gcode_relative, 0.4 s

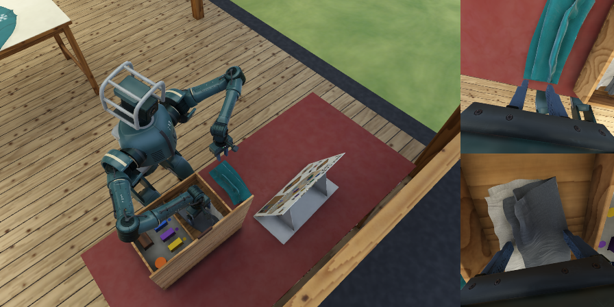R 397 -149 36, -1 0 -100, -17 -98 0, 101. L 348 140 120, 0 0 -100, -33 -94 0, 36. Base. Camera 892 -612 1485, -31 47 -82, 86 51 -3

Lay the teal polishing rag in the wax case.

T1 G91 G1 X24.5 Y10.4 Z66.9 A0.3 B-0.3 C-8.4 S84.7
T2 G91 G1 X0.5 Y4.4 Z-15.7 A-1.1 B0.3 C0.0 S36.1
